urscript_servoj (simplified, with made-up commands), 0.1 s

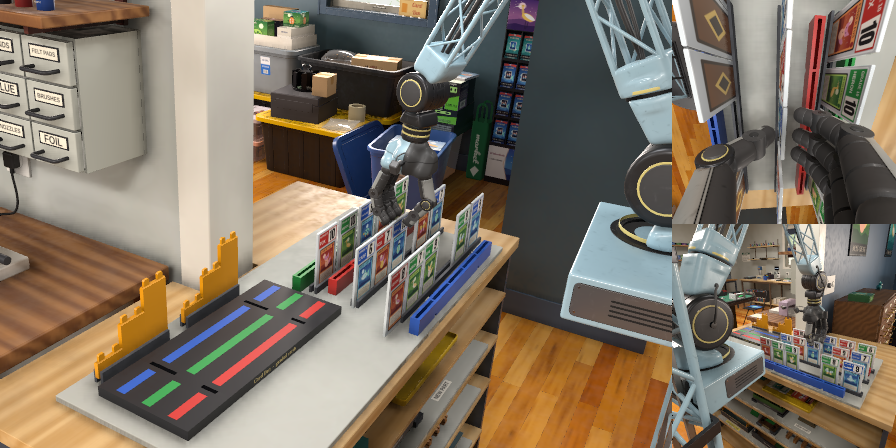R joints 7 24 -6 128 7 24 -14, 568 -100 153, 8 0 -100, 99 -7 8, 22, tips 0 -24 176, 30 21 178, 0 21 179, -30 21 179. Torso joints 583. Base. Camera 92 1245 743, 39 -83 -40, -89 -45 5
servoj([0.1162, 0.4103, -0.0965, 2.2365, 0.1254, 0.4185, -0.2462])
rq_move(219)
set_thumb([0.000, -0.024, 0.176])
set_index([0.030, 0.021, 0.178])
set_middle([0.000, 0.021, 0.179])
set_ring([-0.030, 0.021, 0.179])
set_torso([0.583])
set_base([0.000, 0.000, 0.0000])

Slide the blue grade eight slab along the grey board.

servoj([0.1000, 0.3280, -0.1216, 2.1677, 0.0955, 0.5740, -0.2224])
rq_move(218)
set_middle([0.000, 0.022, 0.178])
set_ring([-0.030, 0.022, 0.179])
set_base([0.000, 0.000, 0.0001])
